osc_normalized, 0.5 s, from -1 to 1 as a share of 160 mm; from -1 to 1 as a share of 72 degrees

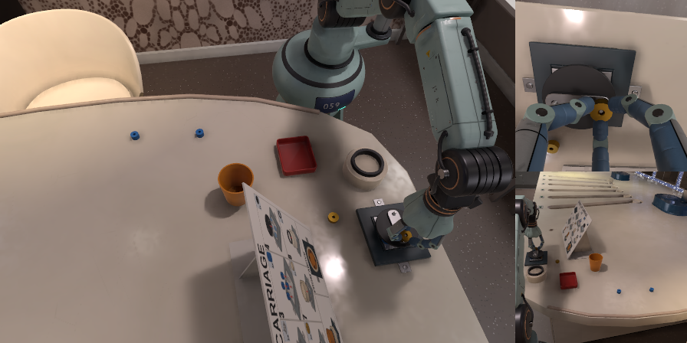R 621 -108 66, 0 0 -100, 84 -55 0, 19, tips 0 -17 146, 15 9 146, -16 8 146. Base. Camera 778 -492 723, -51 16 -84, 29 96 1

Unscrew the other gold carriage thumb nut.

[-0.001, -0.002, 0.001, -0.005, 0.001, 0.798, 0.94, 0.000, 0.000, 0.000, 0.000, 0.000, 0.000, 0.000, 0.000, 0.000, 0.000, 0.000, 0.000]
